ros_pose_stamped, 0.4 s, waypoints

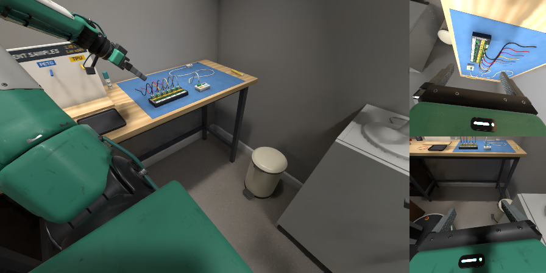R 580 -75 965, -2 89 -46, 98 10 16, 110. L 330 774 1019, 65 2 -76, -3 100 0, 110. Camera 107 66 1271, 48 58 -66, 77 -64 0
right_pose: {position: {x: 0.5800, y: -0.0748, z: 0.9652}, orientation: {x: -0.540, y: -0.661, z: -0.397, w: 0.337}}
right_gripper: {position: 0.1100}
left_pose: {position: {x: 0.3302, y: 0.7738, z: 1.0189}, orientation: {x: -0.013, y: 0.938, z: 0.005, w: 0.346}}
left_gripper: {position: 0.1100}

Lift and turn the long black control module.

right_pose: {position: {x: 0.5792, y: -0.0750, z: 0.9107}, orientation: {x: -0.540, y: -0.661, z: -0.397, w: 0.337}}
left_pose: {position: {x: 0.3305, y: 0.7731, z: 0.9640}, orientation: {x: -0.013, y: 0.938, z: 0.005, w: 0.346}}
